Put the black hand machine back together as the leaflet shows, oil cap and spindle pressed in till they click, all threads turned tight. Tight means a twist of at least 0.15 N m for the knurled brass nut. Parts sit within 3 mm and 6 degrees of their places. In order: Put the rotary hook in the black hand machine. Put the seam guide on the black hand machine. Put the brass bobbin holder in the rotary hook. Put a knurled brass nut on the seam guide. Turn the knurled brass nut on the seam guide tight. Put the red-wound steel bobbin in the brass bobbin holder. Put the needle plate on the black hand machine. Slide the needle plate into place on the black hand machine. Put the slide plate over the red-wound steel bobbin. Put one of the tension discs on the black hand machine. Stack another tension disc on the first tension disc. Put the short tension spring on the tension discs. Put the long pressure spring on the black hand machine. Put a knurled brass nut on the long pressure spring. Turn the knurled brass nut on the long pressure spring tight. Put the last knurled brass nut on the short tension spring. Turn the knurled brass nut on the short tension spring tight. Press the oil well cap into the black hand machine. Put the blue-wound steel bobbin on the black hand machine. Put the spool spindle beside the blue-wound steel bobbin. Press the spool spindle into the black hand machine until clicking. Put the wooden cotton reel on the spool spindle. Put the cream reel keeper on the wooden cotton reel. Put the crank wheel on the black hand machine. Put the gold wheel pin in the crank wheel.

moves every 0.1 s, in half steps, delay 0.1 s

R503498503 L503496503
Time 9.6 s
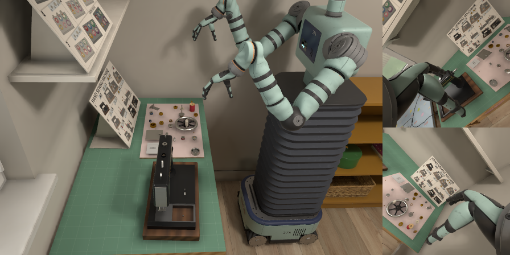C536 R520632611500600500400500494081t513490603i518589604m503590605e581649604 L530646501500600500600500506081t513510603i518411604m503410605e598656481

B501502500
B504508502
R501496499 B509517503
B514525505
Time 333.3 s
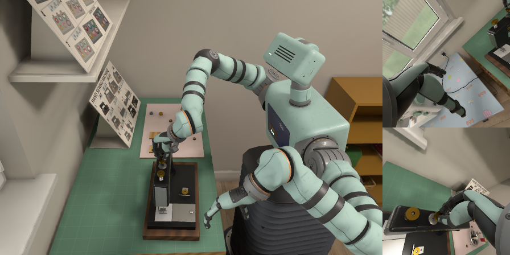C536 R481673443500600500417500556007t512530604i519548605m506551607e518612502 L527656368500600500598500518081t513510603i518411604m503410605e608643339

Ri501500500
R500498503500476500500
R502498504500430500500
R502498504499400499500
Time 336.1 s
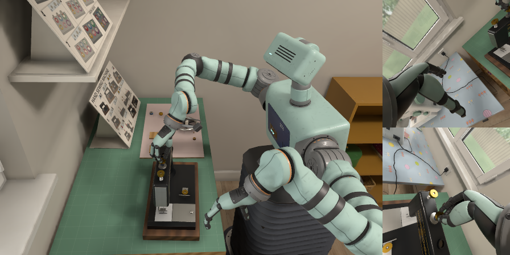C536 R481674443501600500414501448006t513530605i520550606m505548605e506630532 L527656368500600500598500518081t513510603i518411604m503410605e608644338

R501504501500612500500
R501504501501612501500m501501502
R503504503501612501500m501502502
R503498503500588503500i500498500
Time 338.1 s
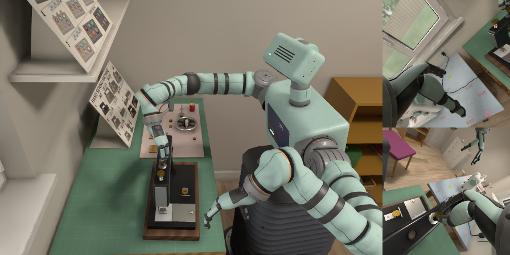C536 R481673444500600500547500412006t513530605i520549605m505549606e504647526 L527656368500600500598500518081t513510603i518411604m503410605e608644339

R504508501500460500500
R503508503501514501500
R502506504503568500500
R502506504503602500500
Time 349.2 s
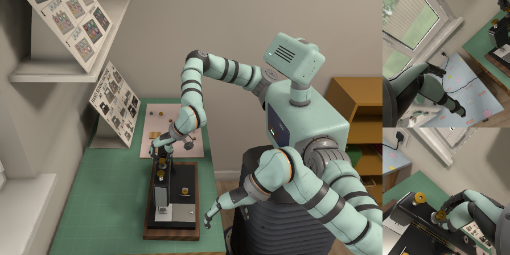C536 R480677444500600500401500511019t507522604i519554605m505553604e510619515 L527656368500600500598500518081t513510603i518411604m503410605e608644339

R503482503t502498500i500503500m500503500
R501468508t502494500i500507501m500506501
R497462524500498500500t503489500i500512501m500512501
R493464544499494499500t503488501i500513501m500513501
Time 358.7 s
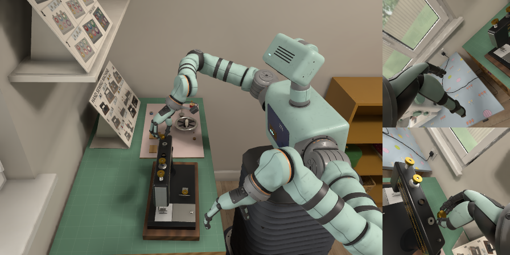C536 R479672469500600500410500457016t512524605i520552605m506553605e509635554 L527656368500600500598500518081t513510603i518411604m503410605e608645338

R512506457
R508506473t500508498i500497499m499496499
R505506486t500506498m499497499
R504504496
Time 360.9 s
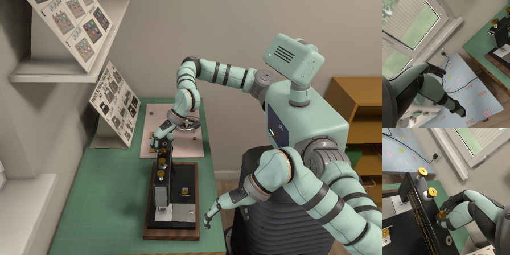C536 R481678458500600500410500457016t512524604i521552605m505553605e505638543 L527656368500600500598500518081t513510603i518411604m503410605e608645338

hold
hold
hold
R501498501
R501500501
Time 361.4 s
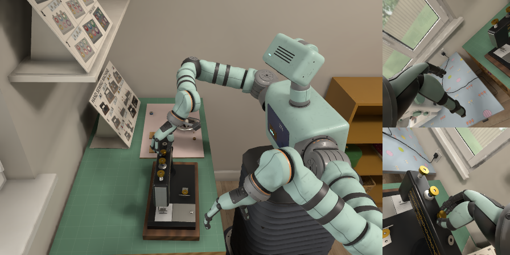C536 R481679458500600500410500457016t512524604i521552605m505553605e505638543 L527656368500600500598500518081t513510603i518411604m503410605e608645338

R500502503
R502504504
hold
hold
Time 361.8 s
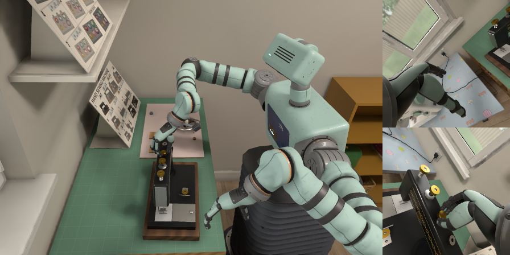C536 R481681458500600500410500457016t512524604i521552605m505552605e505639543 L527656368500600500598500518081t513510603i518411604m503410605e608645338

hold
R501498501500502500500t501512497i499495499m500494498
Rt502519494i498491497m500491496
R501502501t502521493i498490497m500490496
R500506503t502521492i498489496
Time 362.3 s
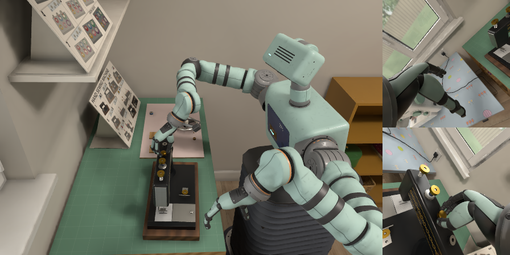C536 R481681458500600500409500458014t512524604i520551605m505552605e505639543 L527656368500600500598500518081t513510603i518411604m503410605e608645338

R500510503t502523491m500489495
R500512503t503525490i497488496m500488495
R500512503t503528489i497486495m500487494
Rt504529488m499487494
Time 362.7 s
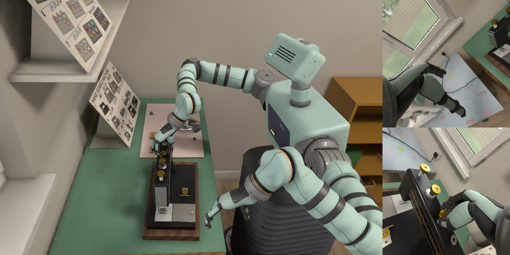C536 R481681458500600500409500458014t512525604i520551605m505551605e505640543 L528656368500600500598500518081t513510603i518411604m503410605e608645338

R500504503t504529487i497486494
R501498501t504530487
R500492503
R500490503
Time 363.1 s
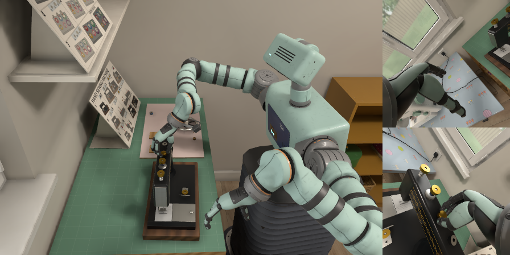C536 R481681457500600500409500458013t512525604i520550605m504551604e505639543 L527656368500600500598500518081t513510603i518411604m503410605e608645338

R500490503
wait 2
Rt502516495i499493498m501493497
Rt500499500i500499500m500499500
Ri500501500m500501500
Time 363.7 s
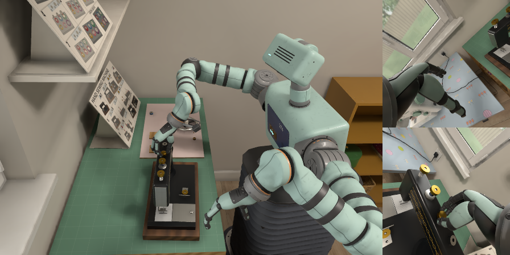C536 R481681457500600500409500458014t512524604i520551605m504551605e505639543 L527656368500600500598500518081t513510603i518411604m503410605e608645338

R502490504t500499500i500501500m499501500
R502478504t500499499i500502499m500502499
R501466508t500498500i500502500m500503500
R497464527500502500500t500493500i500509500m500509500
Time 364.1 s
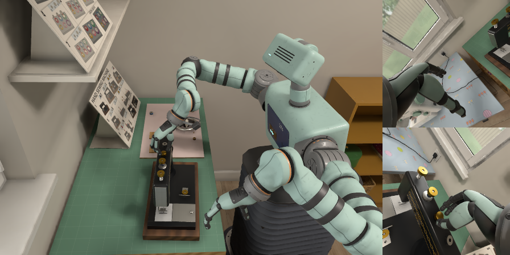C536 R480678458500600500409500458018t512522604i520553605m504553605e505638543 L527656368500600500598500518081t513510603i518411604m503410605e608645338

R490468550500506500500t501489500i500514500m501514500
R479480575500508500500t501489500i500514500m501514500
R473494594500510500500
R471508602500512500500
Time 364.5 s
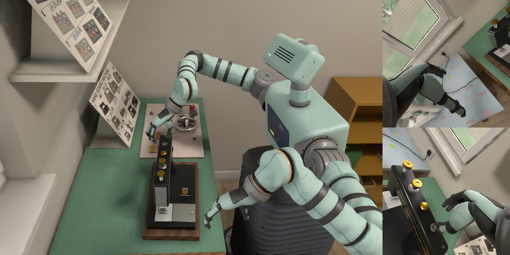C536 R477673470500600500407500462043t513511604i520567605m504567605e508635552 L527656368500600500598500518081t513510603i518411604m503410605e608645338

R469516601500510500500i500502500m501502500
R468524600501510499500
R468528600501510499500
R469532598500512500500
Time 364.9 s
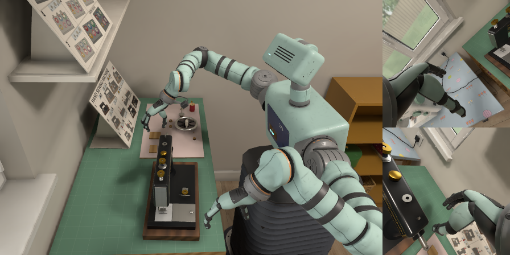C536 R470677492500600500405500470048t513509604i520569605m505570605e516637569 L527656368500600500598500518081t513510603i518411604m503410605e608645338

R469536598500512500500
R470538597500510500500
R470540594501510501500
R473542594501512501500
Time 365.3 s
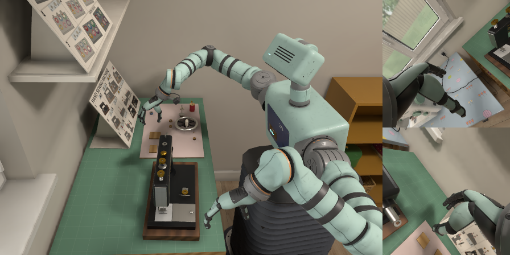C536 R463686513500600499403500477048t513509604i520569605m506570605e525641581 L527656368500600500598500518081t513510603i518411604m503410605e608645338

R475544595500512500500
R475544595500512500500
R476544594501512501500
R479544593501512501500
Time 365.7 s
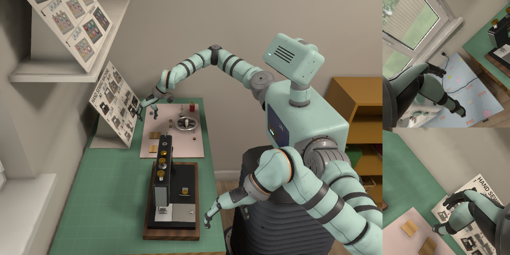C536 R457696534500600500401500486048t513509604i520569605m506570605e533643589 L527656368500600500598500518081t513510603i518411604m503410605e608645338

R480544595500512500500
R483542597500512500500
R486542597501512501500
R487542596501512501500
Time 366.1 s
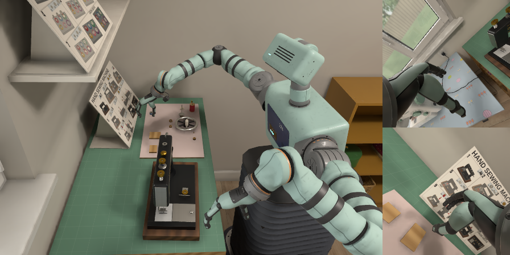C536 R453706555501600500400501495048t513509604i520569605m506570605e538645593 L527656368500600500598500518081t513510603i518411604m503410605e608645338

R490542596500512500500e509506505
R492540597500514500500
R496538598501514501500
R500540596501512501500
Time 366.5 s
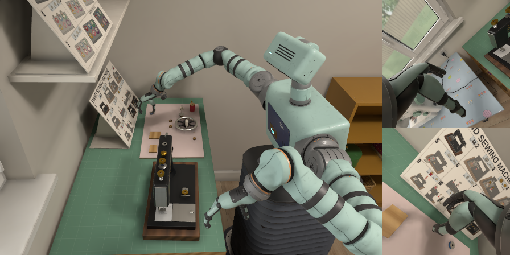C536 R450716577501600500400501505048t513509604i520569605m506570605e541646595 L527656368500600500598500518081t513510603i518411604m503410605e608644338

R500536594501512501500
R502532585501510501500
R507526573501510501500
R509522556500508500500
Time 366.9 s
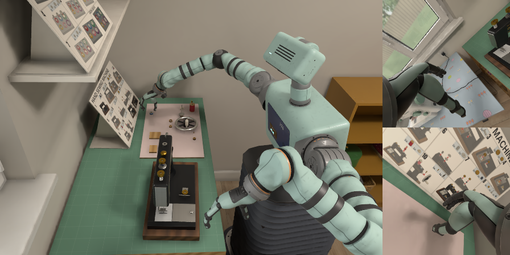C536 R451724596501600500401501513048t513509604i520569605m506570605e541651595 L527656368500600500598500518081t513510603i518411604m503410605e608644338

R507520544500506500500
R505516528501504501500
R504512514
R503504505
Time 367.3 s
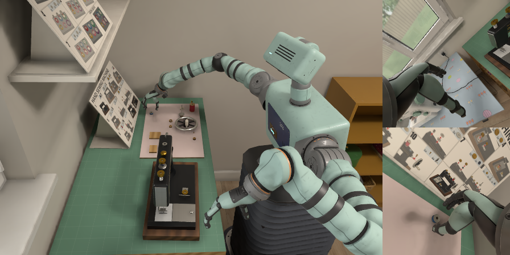C536 R452729605500600500401500517048t513509604i520569605m506570605e541655595 L527656368500600500598500518081t513510603i518411604m503410605e608644338

hold
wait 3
R501496499
R501496496
hold
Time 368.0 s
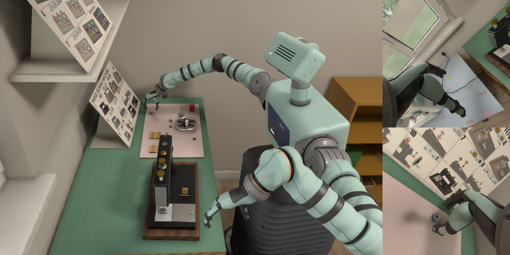C536 R452730605500600500401500517048t513509604i520569605m506570605e541655595 L527656368500600500598500518081t513510603i518411604m503410605e608644338

hold
hold
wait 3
R501508501t500506500i500494500m500495500
R501520501t500512500i500489500m500489500
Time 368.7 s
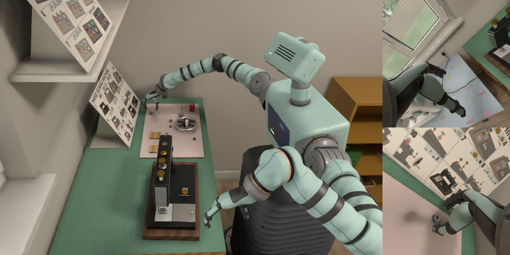C536 R452730605500600500401500517048t513509604i520569605m506570605e541655595 L527656368500600500598500518081t513510603i518411604m503410605e608644338

R501522501t500513500i500488500m500488500
R501520501t500511500i500488500m500488500
R501514501t500510500i500492500m500489500
R501508499t500506500i500494500m500495500
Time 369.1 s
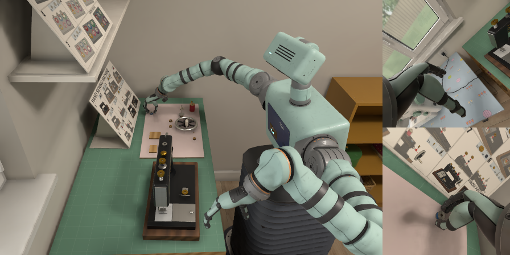C536 R452735605500600500401500517021t513522605i520556606m506556605e540659594 L527656368500600500598500518081t513510603i518411604m503410605e608644338

Rt500503500i500496500m500496500
Rt500501499i499498499m500499499
Rt500505498i499497499m500497499
Rt501508497i499497498m500496498
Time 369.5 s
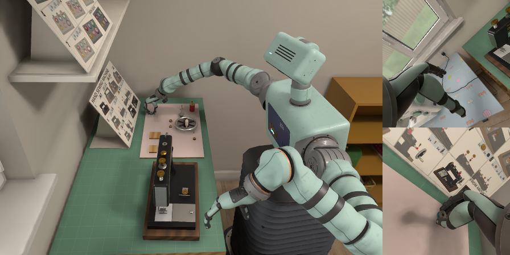C536 R452736605500600500401500517015t513524605i520552605m506552605e540660594 L527656368500600500598500518081t513510603i518411604m503410605e608644338

R503496500t501507498i500498499m500497499
Ri500497499m499496499
R503494497
R504482493t500505499m500497499
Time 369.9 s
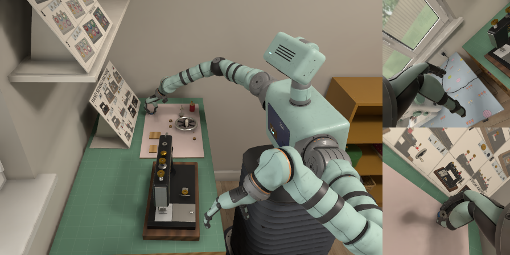C536 R452736605500600500401500517014t513525604i520552605m505552605e540660594 L527656368500600500598500518081t513510603i518411604m503410605e608644338

R503470484500498500500t500504499i499498500
R505462461500496500500t500503499
R506458439500494500500m500498499
R507454420500494500500
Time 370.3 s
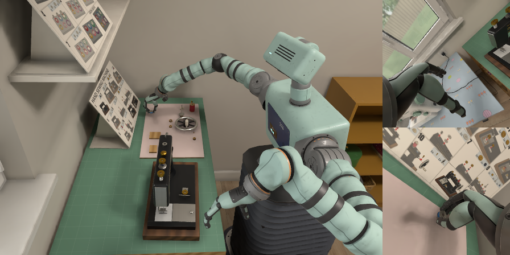C536 R452730599500600500401500515015t513524604i520552605m506552605e541655595 L527656368500600500598500518081t513510603i518411604m503410605e608644338

R510454407499492499500t500505499
R512456401499492499500
R514456403500492500500m500497499e497476497
R514456403500492500500e494478495
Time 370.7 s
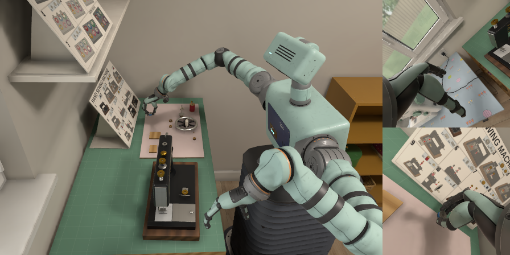C536 R454721579500600501400500509015t513525604i520552605m506552605e543648596 L527656368500600500598500518081t513510603i518411604m503410605e608644338

R518456404499492499500
R520454405497492500500
R521454407499492499500
R523452408499492499500
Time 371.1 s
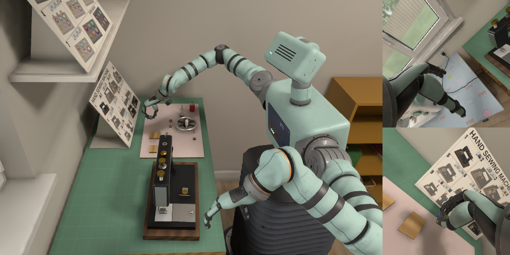C536 R457712558499600500400499504015t513525604i520552605m506552605e541644595 L527656368500600500598500518081t513510603i518411604m503410605e608644338

R524450409499490499500
R527448412500490500500
R530446412500490500500
R530446415499490499500
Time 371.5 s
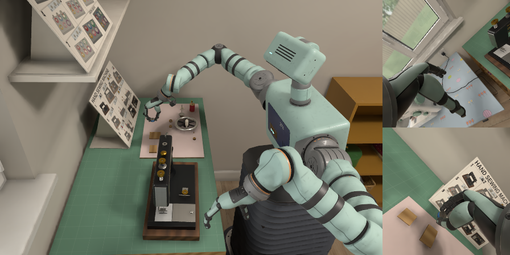C536 R462701538499600500400499497015t513525604i520552605m506552605e538643592 L527656368500600500598500518081t513510603i518411604m503410605e608644338

R532446416499490499500
R533446414500488500500
R533446414500488500500
R535446416500490497500e459484461
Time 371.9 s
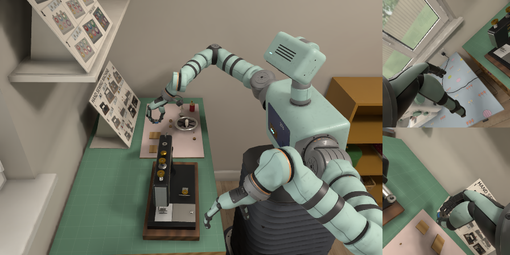C536 R469690519499600500401499489015t513525604i520552605m506552605e532642588 L527656368500600500598500518081t513510603i518411604m503410605e608644338

R535448416500490497500e456484453
R533452417500488500500e457484449
R532454419499488501500
R530462427499490499500
